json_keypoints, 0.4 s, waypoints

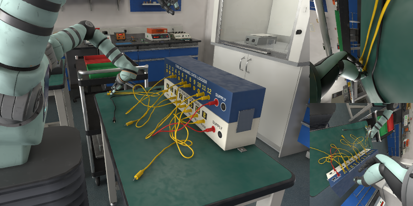R 503 -98 452, 45 -38 -80, 0 90 -43, 9, tips 13 24 104, 13 54 105, 5 37 63. L 389 469 11, -64 10 -76, -17 -98 2, 0, tips 13 -32 104, 13 -52 105, 6 -37 56. Base. Camera 218 -733 458, 31 87 -39, 94 -34 -1
{"right": {"points": [448.5, -51.9, 548.5, 503.1, -110.8, 458.2, 503.1, -85.0, 445.9], "thumb": [12.8, 24.2, 104.2], "index": [13.2, 54.2, 105.3], "middle": [5.0, 36.6, 62.7]}, "left": {"points": [465.7, 457.4, 102.8, 387.4, 459.3, 11.3, 390.9, 478.9, 10.9], "thumb": [12.8, -31.5, 103.9], "index": [12.9, -51.5, 105.0], "middle": [5.8, -36.7, 55.6]}, "base": [0.0, 0.0, 0.000]}

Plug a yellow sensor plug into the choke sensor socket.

{"right": {"points": [449.4, -51.4, 548.2, 504.0, -110.4, 458.0, 504.0, -84.4, 445.6], "thumb": [12.9, 24.3, 104.2], "index": [12.4, 55.2, 105.4], "middle": [4.9, 36.6, 62.8]}, "left": {"points": [465.3, 457.1, 122.9, 386.9, 458.3, 31.6, 390.3, 478.0, 31.1], "thumb": [13.5, -40.8, 101.0], "index": [14.5, -40.6, 101.9], "middle": [5.8, -37.2, 52.9]}}
